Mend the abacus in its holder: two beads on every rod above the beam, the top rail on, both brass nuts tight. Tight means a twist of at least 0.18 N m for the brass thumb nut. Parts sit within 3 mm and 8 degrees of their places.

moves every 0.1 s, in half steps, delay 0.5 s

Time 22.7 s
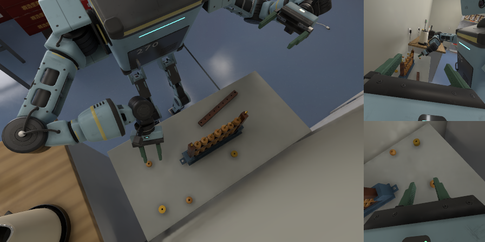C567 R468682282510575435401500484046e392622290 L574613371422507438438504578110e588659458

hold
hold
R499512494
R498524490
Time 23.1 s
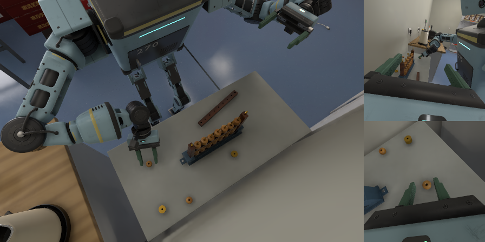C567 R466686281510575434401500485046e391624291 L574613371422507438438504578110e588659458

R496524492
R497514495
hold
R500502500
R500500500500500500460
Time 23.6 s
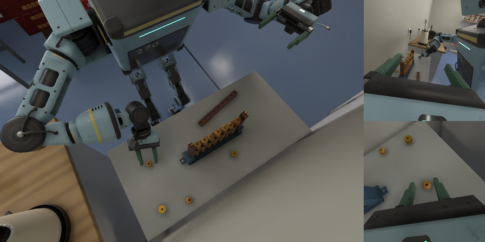C567 R466688281510575434401500485046e390625291 L574613371422507438438504578110e588659458

R500500500500500500460
R500500500500500500460
R500500500500500500469
hold
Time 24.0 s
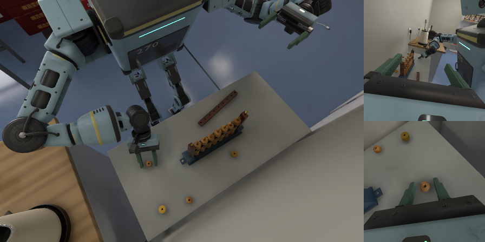C567 R465690280510575434401500485046e390626291 L574613371422507438438504578110e588659458

hold
hold
hold
R502480501
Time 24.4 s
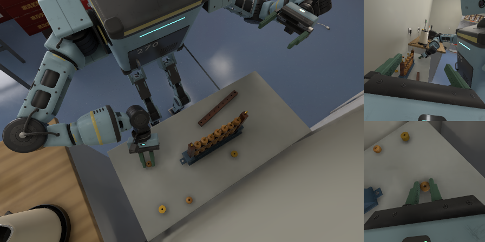C567 R465690280510575434401500485023e390626291 L574613371422507438438504578110e588659458

R505462504
R514452509500496500500e508474494
R526448516500492500500e516472490
R544446531500490500500e538478485
R561446542500486500500e561482483
R570442547500486500500e574480483
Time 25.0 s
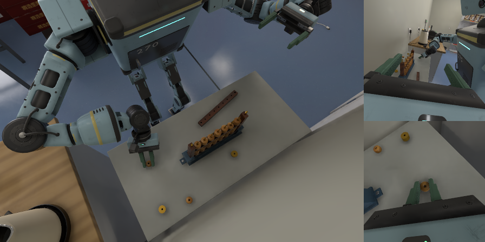C567 R465688280510575434401500485023e390624291 L574613371422507438438504578110e588659458

R570440547500486500500e578476487
R570438547500484500500e580470491
R571438543500484500500
R574438540500484500500
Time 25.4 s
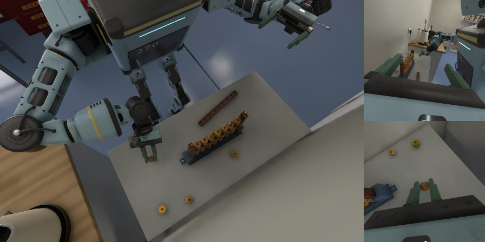C567 R473676285514575435402500479023e398619288 L574613371422507438438504578110e588659458

R577440535500484500500
R582446529500484500500e572466507
R587456520500484500500e572470513
R588466513500486500500e562476512
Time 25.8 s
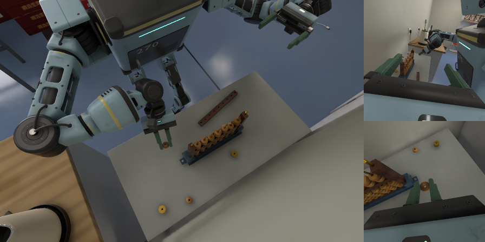C567 R488663295521575437405500468023e415613286 L574614371422507438438504578110e588659458

R580474506500488500500
R563482502500490497500
R541492500500492497500
R520496501
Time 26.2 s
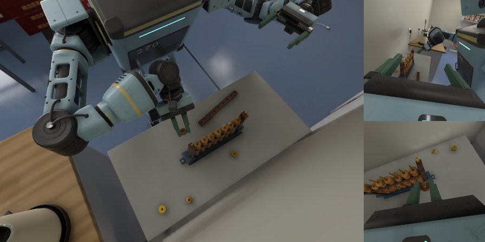C567 R505651302528575440410500457023e431606287 L574613371422507438438504578110e588659458

R506498499
R500500500500500500500
hold
hold
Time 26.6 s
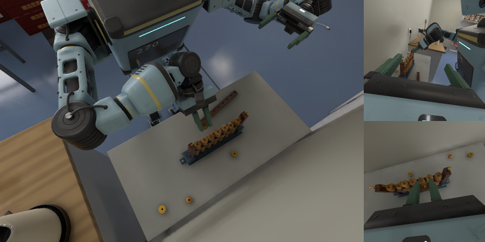C567 R521646304533575443414500450023e440604290 L574614371422507438438504578110e588659458

R504500493
R510500485
R512500479
R512502479
R510504485
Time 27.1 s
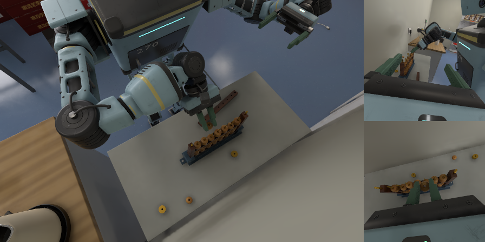C567 R522645304534575443414500449023e440604290 L574613371422507438438504578110e588659458

R506506489
R504510495
R501516498
R500524500
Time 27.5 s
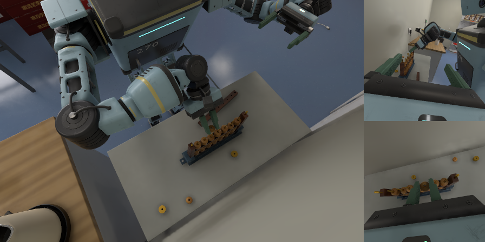C567 R525645300534575443414500449023e440605290 L574613371422507438438504578110e588659458

R500528500
R500528500
R500526500500500500510
R500516500500500500505
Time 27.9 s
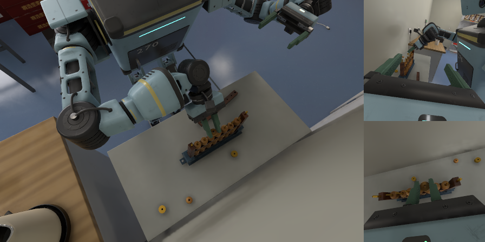C567 R526648298534575443414500449023e440606290 L574613371422507438438504578110e588659458

hold
hold
hold
hold
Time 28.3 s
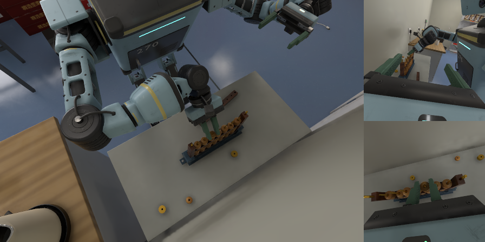C567 R526654298534575443414500449031e440610290 L574613371422507438438504578110e588659458

R495488509
R489478517e500480500
R488472521
R486472520500500500518
R482468519
R473466511
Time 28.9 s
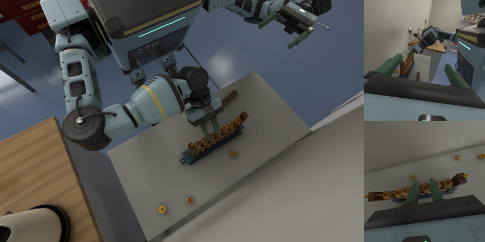C567 R525653299534575443414500449028e440609290 L574614371422507438438504578110e588659458

R456464487
R439466461498498499500
R429474439
R426484429498498499500e385494489
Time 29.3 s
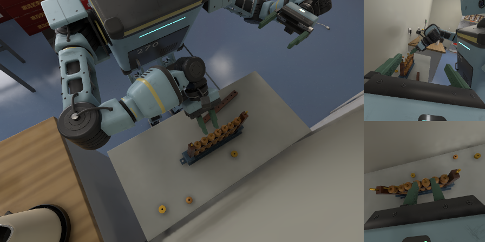C567 R523648303534575443414500448039e440606290 L574613371422507438438504578110e588659458

R430498427497496500500
R433512427
R442530426498498499500
R448546424498498499500
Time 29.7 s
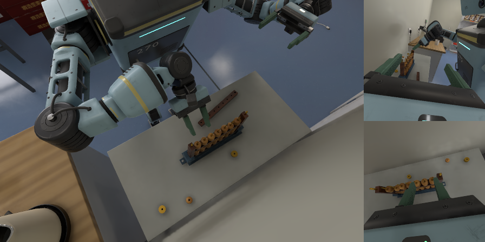C567 R512641298535574443415500448046e431603288 L574614371422506438438504578110e588659458

R459564430498498499500e432532514
R471574435498498499500e449532512
R485580439498498499500e472536508
R499582442497498497500e491540505
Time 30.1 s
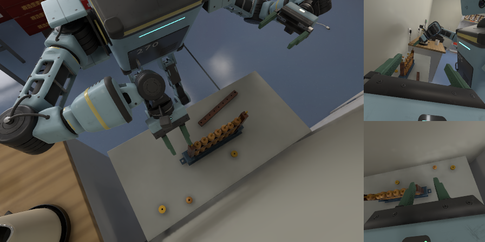C567 R496642280537573443416500446046e402606287 L574613371422507438438504578110e588659458

R522576445497498497500e515536497
R542574449498498499500e543536491
R563562461498496499500e564532488
R575552468e574528488
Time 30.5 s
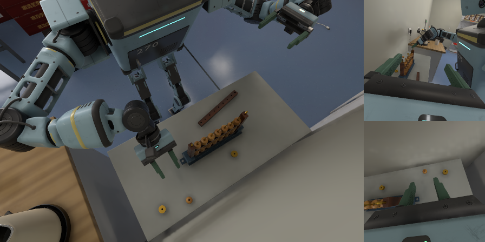C567 R489658265538572443417500444046e391613290 L574614371422507438438504578110e588659458

R563548474498498499500e565528494
R543544476e545524498
R521538478
R506532484
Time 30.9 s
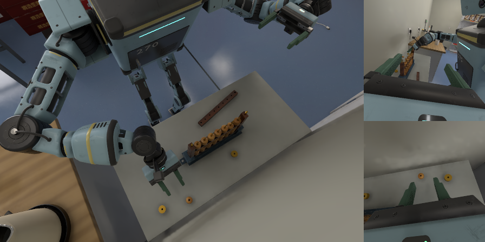C567 R495672255540571442418500443046e395619289 L574613371422507438438504578110e588659458

R500514490
hold
R502500501
hold
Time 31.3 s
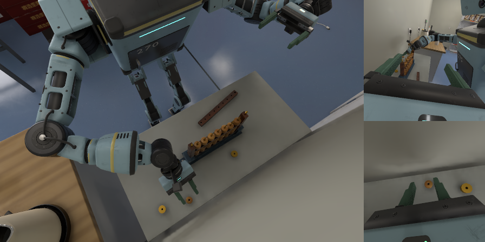C567 R506684249541571442419500442046e409626288 L574614371422507438438504578110e588659458

hold
hold
R500512497
R498524493498500499500
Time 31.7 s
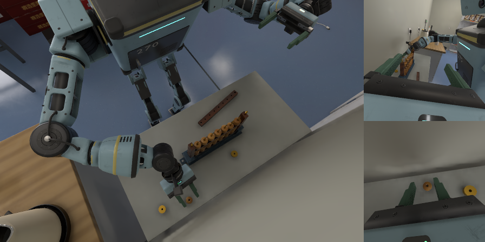C567 R506686248541570442419500442046e409627288 L574613371422507438438504578110e588659458

R498524493
R498514496
R498506499
R500502500
hold
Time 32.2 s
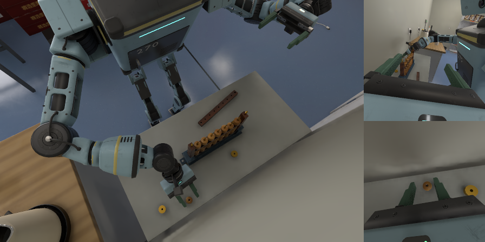C567 R506688247541570442419500442046e409629288 L574614371422507438438504578110e588659458

R500500500500500500460
R500500500500500500460
R500500500500500500460
R500500500500500500472
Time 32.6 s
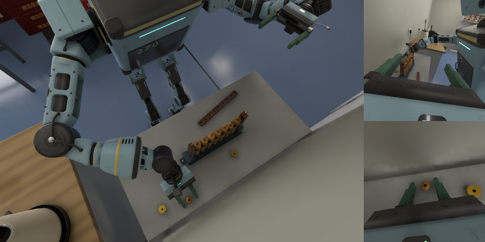C567 R506690247542570442419500442046e409630288 L574613371422507438438504578110e588659458

hold
hold
hold
hold
R501480498
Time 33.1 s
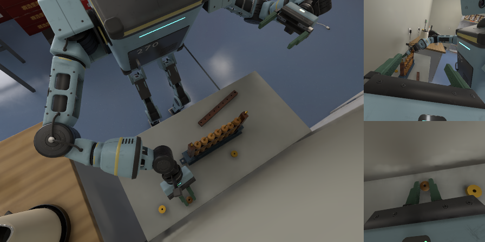C567 R506690247542570442419500442023e409630288 L574613371422507438438504578110e588659458

R503458500
R510446498e505466494
R520444498
R538432498502502501500
R551424501
R559414510500502500500
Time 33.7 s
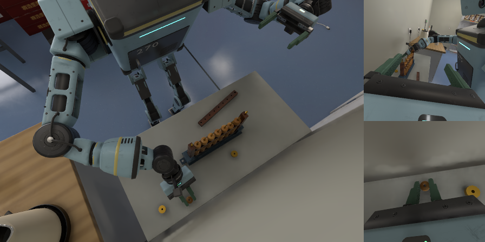C567 R506686246542570442419500442023e409628288 L574613371422507438438504578110e588659458

R557414519e554458498
R554418532500502500500e550454499
R550420543500504500500
R544426557
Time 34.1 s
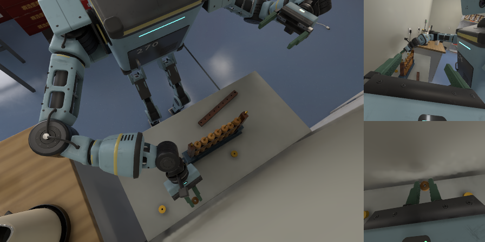C567 R514671246541570442418500443023e415621287 L574614371422507438438504578110e588659458

R538432567
R533448579499502502500
R530464589
R526478591500502500500
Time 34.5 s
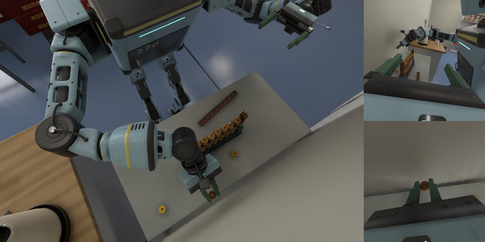C567 R525653253540570441417500444023e426612287 L574614371422507438438504578110e588659458

R521490585e541484513
R517498584500502500500
R516504591500502500500
R518512598500504500500
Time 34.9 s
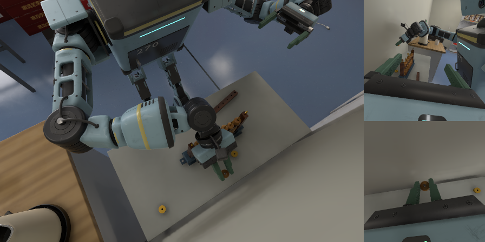C567 R532642267539570440416500445023e433607288 L574613371422507438438504578110e588659458

R517514599
R514516594
R511516581500502500500
R507514560
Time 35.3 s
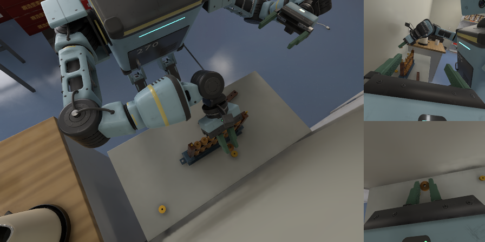C567 R537640289538570440416500446023e445604292 L574614371422507438438504578110e588659458

R504510542e527498517
R503506521502500501500
hold
hold
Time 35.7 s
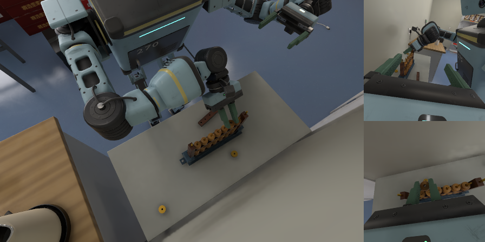C567 R540644309537570439415500448023e457605297 L574614371422507438438504578110e588659458

R498500499
hold
hold
hold
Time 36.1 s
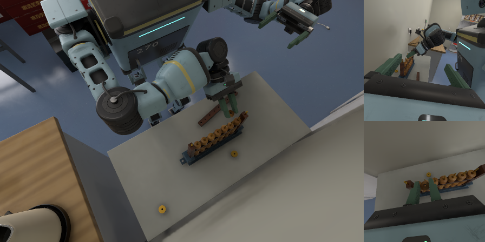C567 R541645315537570439414500448023e461605300 L574614371422507438438504578110e588659458

R504500493
R509500486
R511502480
R511504480
R510504485
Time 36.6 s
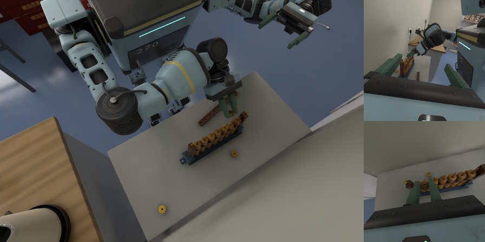C567 R541645315537570439414500448023e461605299 L574614371422507438438504578110e588659458

R506506492
R503510497
R501516498
R501522498
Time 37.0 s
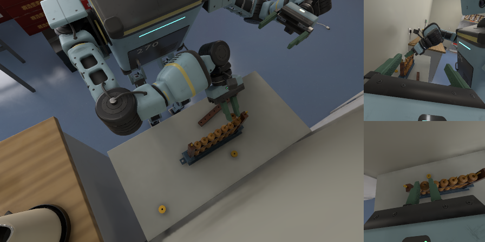C567 R543645311537570439414500448023e460605299 L574614371422507438438504578110e588659458

R500526500
R500528500
R500526500500500500510
R500516500500500500505
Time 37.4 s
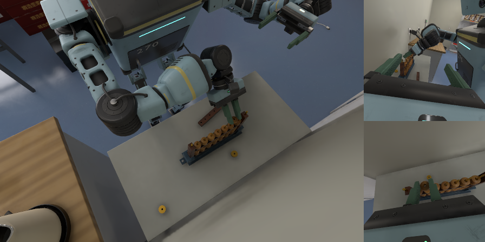C567 R544648310537570439414500448023e460607299 L574613371422507438438504578110e588659458

hold
hold
hold
hold
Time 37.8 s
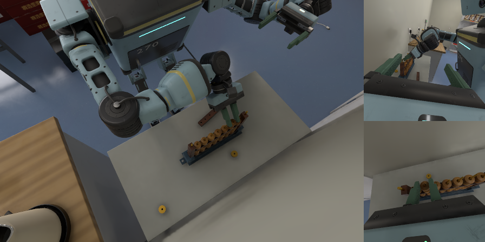C567 R544653310537570439414500448031e460610299 L574613371422507438438504578110e588659458

hold
R495490509 L489520491504500495460
R488478518 L478542482509498489460
R485472524 L466562475515498481460
R485472521500500500518 L460576470521496478460
R482472519 L461580468521496478470
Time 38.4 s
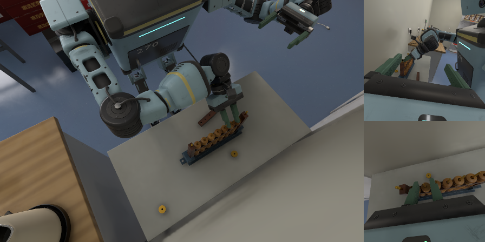C567 R544654310537570439414500448028e460611299 L574613371422507438438504578110e588659458

R474470510 L461580468519496480500
R461470478 L460582467518496478500
R450474444e430478463 L455586466518498478500
R443482422502498501500 L452588463521498478500
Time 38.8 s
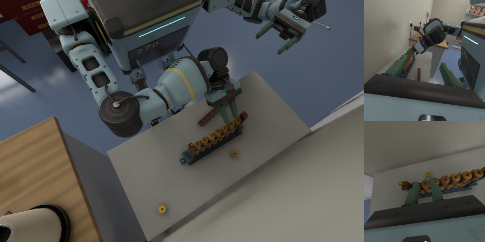C567 R541650314537570439414500448030e461608299 L568624367424520438437504578069e588658460

R440490415502496501500 L452590463522496477500
R440496415 L457592464522496477500
R441502418502498501500 L457590464522496477500
R441512421503498503500 L459586469522496477500e494534435
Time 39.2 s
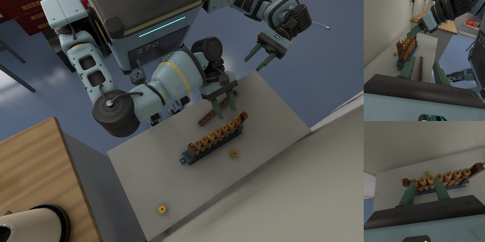C567 R535643312537570439414500448046e452604295 L559642359431540440436503577046e589655460

R439520416504498501500 L462580471521496478500
R439530419503498500500e403518493 L469570475518496481500
R440538422500498500500e412516500 L475558480514496486500
R445548429502498501500e427522504 L483548486509498492500
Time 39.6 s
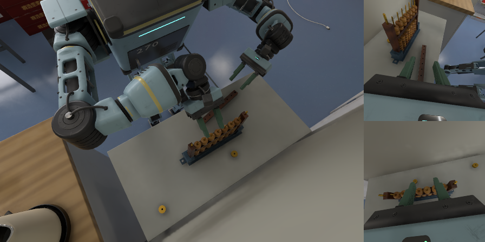C567 R522641294538571440416500446046e431605288 L549662351440560447435501576046e591657450

R451552434502498501500e432526507 L488538490504500495500
R454558436502498501500e441526509 L494522495
R454560436502496501500
R454566436
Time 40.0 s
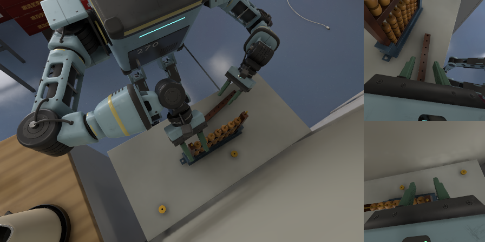C567 R510645278538572442416501445046e416607286 L542677346451574455433500574046e589663440

R454568436502498501500
R456570440502498501500 L500500500
R461568447e475516508
R464562455e481516508
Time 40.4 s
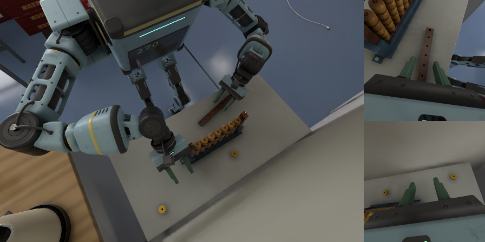C567 R498658261538573444418500443046e398614288 L539685343454578458432500574046e586666437

R471550463e486518507
R478542474 L500500500
R484534482
R492518491
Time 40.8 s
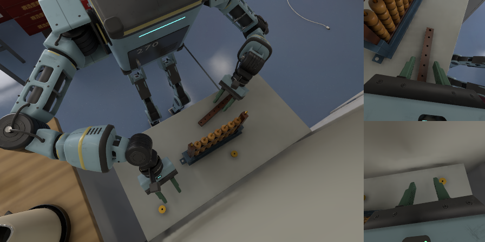C567 R488673248538575446419500442046e391619290 L539685343454578458432500574046e586666437

R498504496
hold
hold
hold
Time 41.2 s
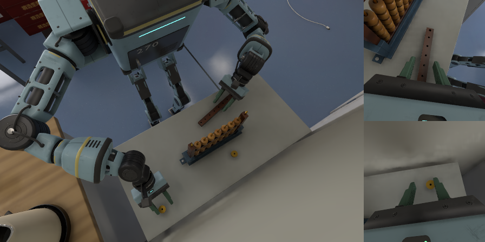C567 R482683241539575446419500442046e389622291 L539685343454578458432500574046e586666437

R499512494500498500500 L497514500500498500500
R499522489 L497526500
R496522492 L497526500500498500500
R498514496 L497518500
R498508499
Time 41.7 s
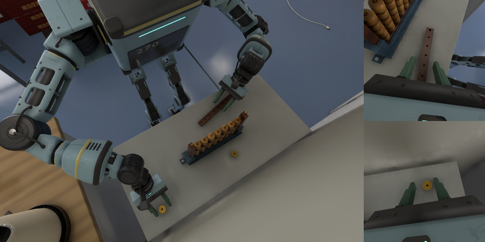C567 R481686240539575446419500442046e389623291 L539685344454578458432500574046e586666437

hold
hold
R500500500500500500460 L500500500500500500460
R500500500500500500460 L500500500500500500460
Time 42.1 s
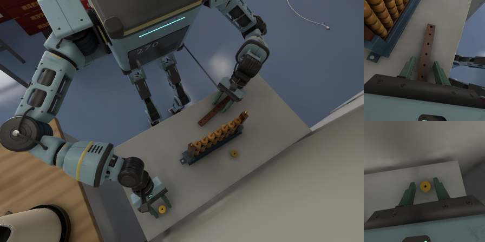C567 R481690238539575446419500441046e389625292 L539690344455578457431500573046e585668439

R500500500500500500460 L500500500500500500460
hold
L500500500500500500461
hold
hold
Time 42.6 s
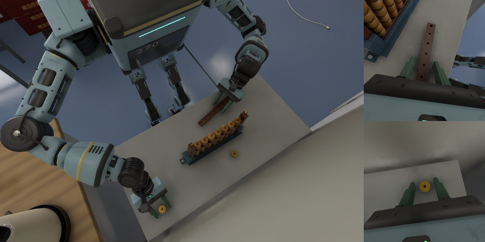C567 R481690238539575446419500441033e389625292 L539691344455578457431500573046e585668439

hold
hold
hold
hold
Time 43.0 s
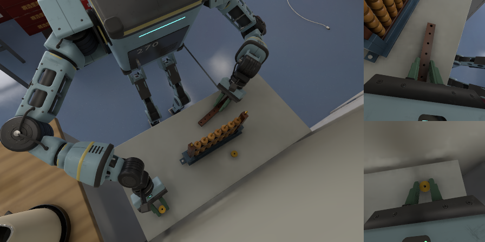C567 R481690238539575446419500441025e389625292 L539691344455578457431500573023e585668439

hold
L501478498
L498456496
L495444488501504498500
L488436480500506500500
L479426462500510500500
L472418449500512500500
L469414441500512500500
L468416438500512500500
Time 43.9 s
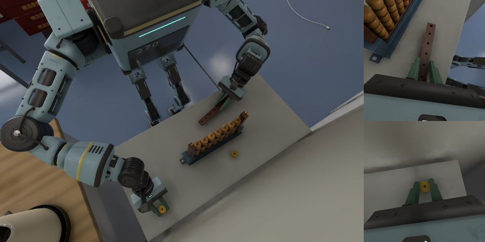C567 R481690238539575446419500441025e389625292 L539686343455578457431500573023e586667437

L468418435500512500500
L468420435500512500500
L471428440500510500500
L476440447499508502500
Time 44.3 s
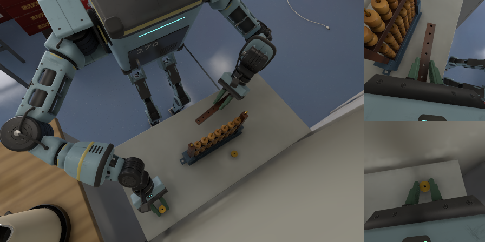C567 R481690238539575446419500441025e389625292 L533668334452578461437500578023e587662414

L483456460497506500500
L488470474498504499500
L493482484500502500500
L498490490
